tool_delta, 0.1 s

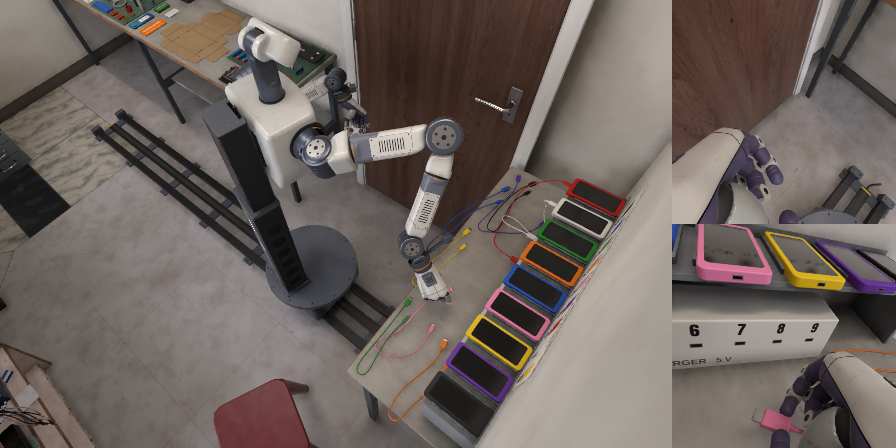R 213 1263 537, 35 93 8, 24 -1 -97, 6, tips 18 30 106, 19 57 108, 6 45 65, -10 42 57, -22 41 52. L -49 1238 1227, -17 74 -65, -83 -46 -31, 14, tips 17 -26 106, 17 -67 108, 7 -43 74, -10 -40 66, -21 -39 60. Base. Camera 2104, -9 84 54, 99 10 0

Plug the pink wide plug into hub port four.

R526485510493499518494t500501498i501495497m500500500r500499501l501500500 L499499500500500500501t500501501i500500500m500500500r500500500l501500499 B500500500
